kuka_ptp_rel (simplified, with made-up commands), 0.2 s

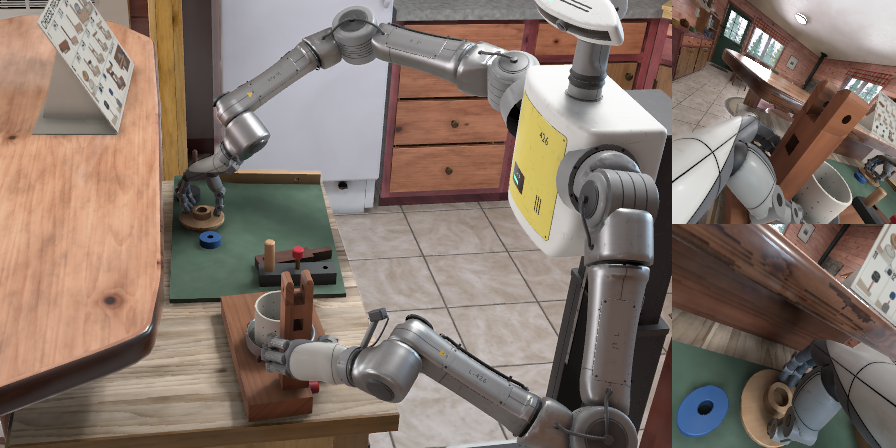R joints 77 64 -99 72 -116 41 -109, 732 -426 51, 0 0 -100, 90 -44 0, 54, tips 13 16 134, 25 86 135, 6 86 135, -11 87 132. L joints 9 41 -13 119 66 -43 54, 598 190 137, 5 -90 -42, -100 -5 -1, 72, tips 11 -7 134, 25 -95 135, 6 -95 135, -12 -96 131. Torso joints 797. Base. Camera 812 1472 1163, -18 -84 -52, -98 18 5

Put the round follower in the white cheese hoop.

R: GRIP(40.1)
R: SET_thumb({thumb_x 1.1, thumb_y 6.8, thumb_z 0.0})
R: SET_index({index_x 0.0, index_y -7.3, index_z 0.0})
R: SET_middle({middle_x 0.0, middle_y -7.2, middle_z 0.0})
R: SET_ring({ring_x 0.0, ring_y -6.8, ring_z -0.5})
L: GRIP(71.9)
